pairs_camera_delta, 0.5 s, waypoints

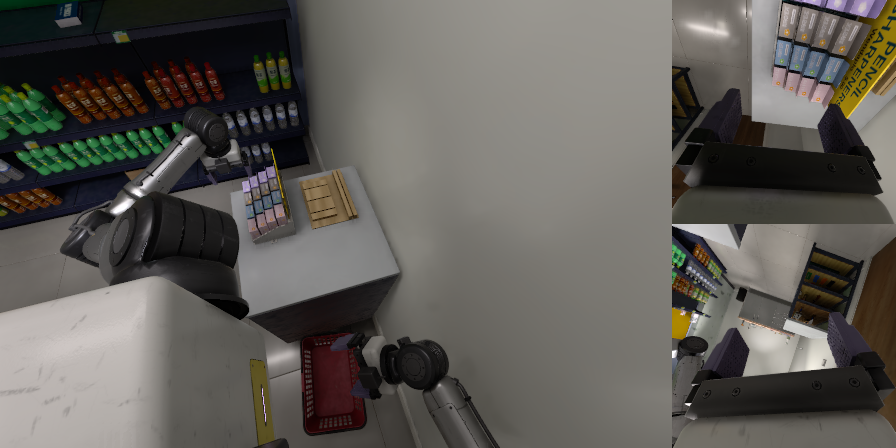R 29 310 577, -74 34 58, 41 91 -1, 94. L -309 -148 781, 0 49 87, 96 -24 13, 91. Base. Head 74 60. Camera 895, 0 -50 -87

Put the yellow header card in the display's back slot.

R: position x=+0 y=+0 z=+0 | L: position x=-28 y=+13 z=-9 rotation rx=-0.2 ry=-0.1 rz=+0.0 grip=+3 | base forward=+0 left=+0 turn_left=+0.0
